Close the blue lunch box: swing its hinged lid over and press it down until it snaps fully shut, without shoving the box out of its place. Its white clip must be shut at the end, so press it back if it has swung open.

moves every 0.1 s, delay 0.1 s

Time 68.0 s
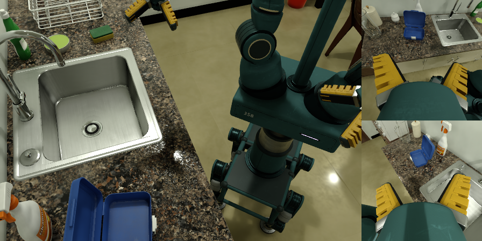C553 R477630432480550416402495521087e564570471 L576626347416554493496506600087e676576406

hold
R499503491499501499500
R497507476497502498500
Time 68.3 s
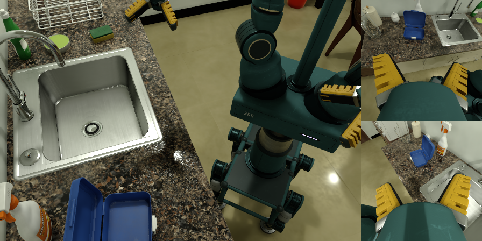C553 R477631431479549415402496521087e563570471 L576626348416554493496506600087e676576406

R495511462496504497500
R494514455497505496500
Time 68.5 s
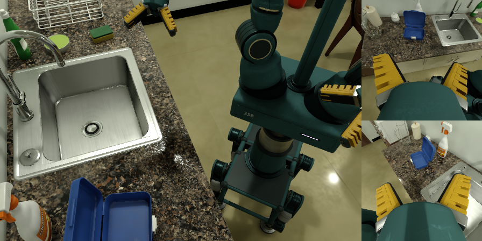C553 R476632425479548415403498523087e562570471 L576626348416554493496506600087e676576406

R494515453498506495500
R493515450499507495500
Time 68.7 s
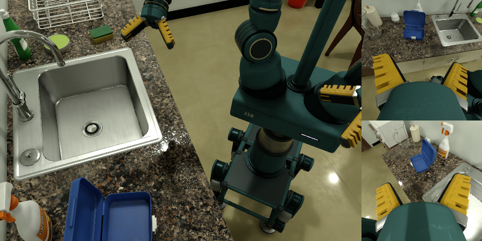C553 R474636412477547415404503528087e556570471 L576626347416554493496506600087e676576406

R493515450500507495500
R492515451501507494500
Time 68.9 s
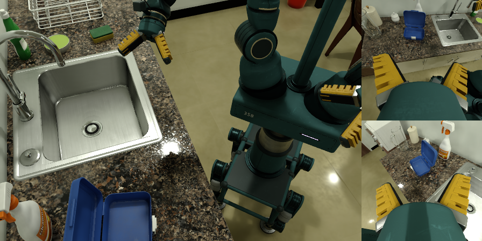C553 R473640401474548416406507532087e550570470 L576626347416554493496506600087e676576406

R492515451503508494500
R492515450504510495460
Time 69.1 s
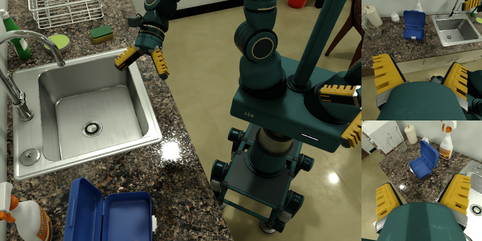C553 R471643390472551419408511538087e543571468 L576626347416554493496506600087e676576406

R491514450505511495460
R491515450506512495460
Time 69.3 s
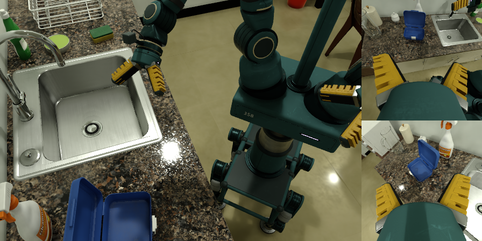C553 R470646382469554422411512543087e539572467 L576626348416554493496506600087e676576406

R490514450507513495500
R490514450507514495460
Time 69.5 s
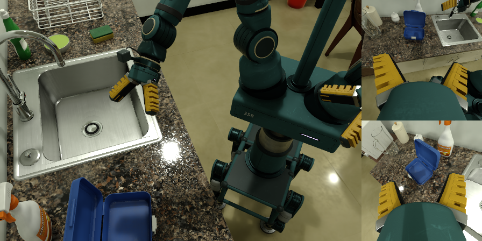C553 R467650368463560429417513554057e526575460 L576626347416554493496506600087e676576406

R489513450507515495460
R488513451507516496460
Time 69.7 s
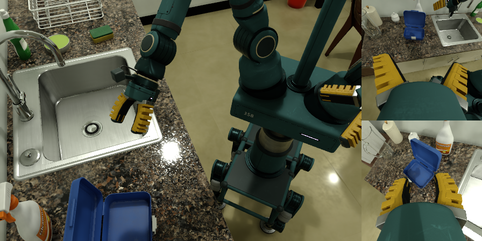C553 R465653360460564435422514561048e521576457 L576626347416554493496506600087e676576406

R489513453507517496460e462525460
R489512455507518496470
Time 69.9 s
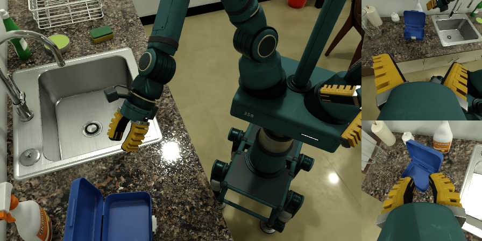C553 R463656349455569443430512571018e513581449 L576626348416554493496506600087e676576406

R489511459506518496500
R491511461504517496500
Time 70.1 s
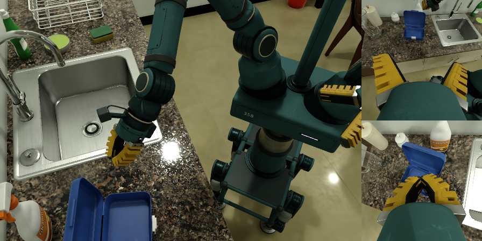C553 R460659338450574456444510582000e503590435 L576626347416554493496506600087e676576406

R491511463503518495500
R490511464503518495500
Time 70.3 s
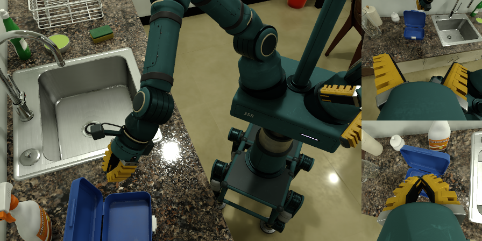C553 R458661329447577465456510589000e499596425 L576626347416554493496506600087e676576406

R491510467502516495500
R492509472501515495500
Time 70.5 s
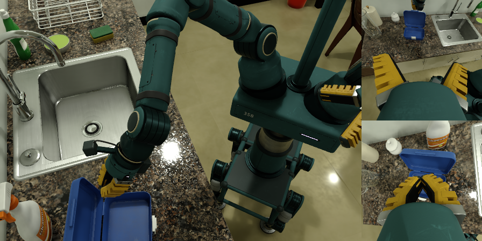C553 R456664322447580473468510594000e498602415 L576626347416554493496506600087e676576406

R493507478500513496500
R495505483499510497500
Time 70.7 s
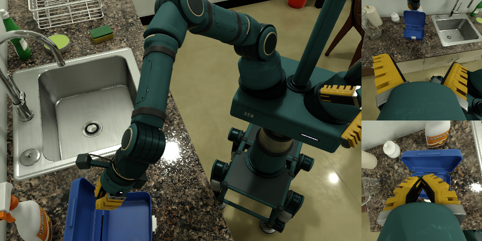C553 R454665317447582479478511597000e498608408 L576626347416554493496506600087e676576406

R498503490499506498500
R499501496
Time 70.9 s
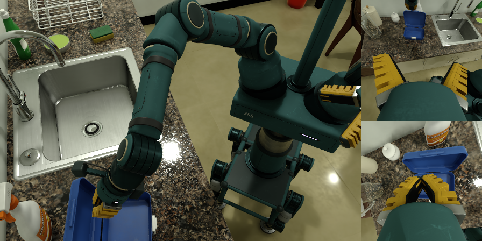C553 R454666314448583481483512598000e498609405 L576626347416554493496506600087e676576406

hold
hold
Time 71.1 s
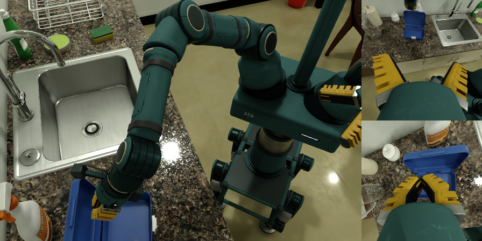C553 R454666314448583481484512598000e498610404 L576626347416554493496506600087e676576406

R498500500
R485500499500500502500
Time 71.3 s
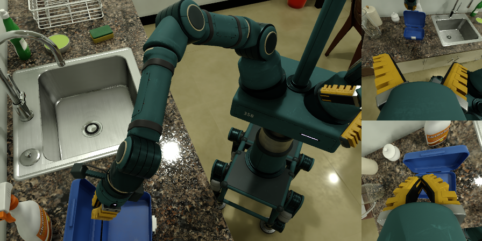C553 R454666314448583481483512598000e498610404 L576626347416554494496506600087e676576406

R470500497500500503500
R460503496499499503500
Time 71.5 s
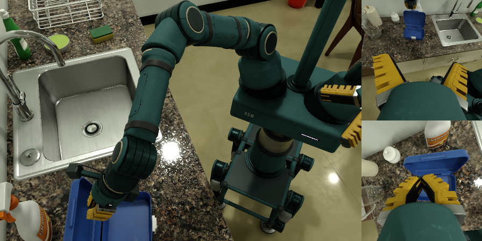C553 R447666313446582481483512598000e497613403 L576626348416554493496506600087e676576406

R457508496498499503500
R456516497498499504500
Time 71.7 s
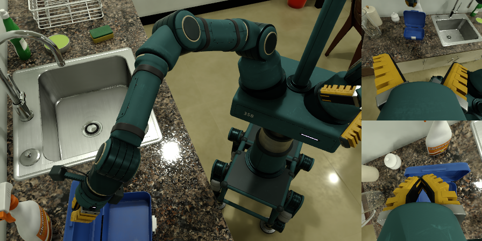C553 R440667313445581480482512598000e496616402 L576626347416554493496506600087e676576406

R459523497499499505500
R466528497499500504500
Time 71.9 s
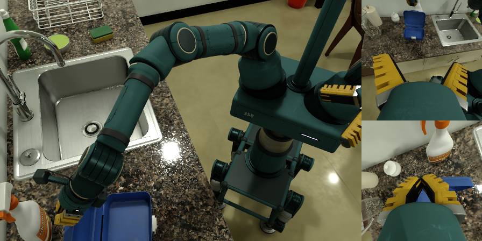C553 R431671312443579479481513597000e494622399 L576626348416554493496506600087e676576406

R473531498498500504500
R481528498
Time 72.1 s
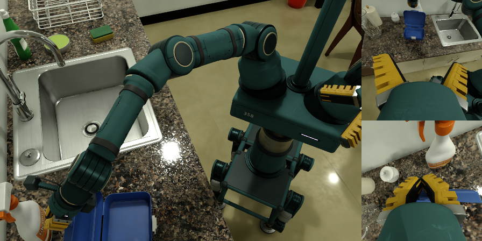C553 R423679311440577478481513597000e492632396 L576626347416554493496506600087e676576406

R488523499
R500515500
